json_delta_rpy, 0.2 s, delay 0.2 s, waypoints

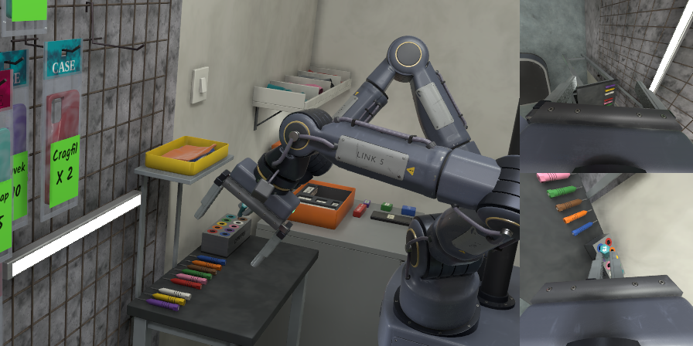R 575 -103 140, 70 5 -71, 70 -24 67, 12. L 372 432 290, 50 -2 -87, 86 7 50, 110. Base. Camera -66 1416 713, 36 -89 -28, -91 -40 10

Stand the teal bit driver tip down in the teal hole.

{"right": {"position": {"x": 8.9, "y": -33.0, "z": 4.0}, "rotation": {"roll": 11.5, "pitch": 2.0, "yaw": -11.6}, "grip": 0.06}, "left": {"position": {"x": 0.0, "y": 0.3, "z": -0.1}, "rotation": {"roll": 0.1, "pitch": 0.0, "yaw": 0.0}}, "base": {"forward": 0.1, "left": 0.6, "turn_left": 0.0}}
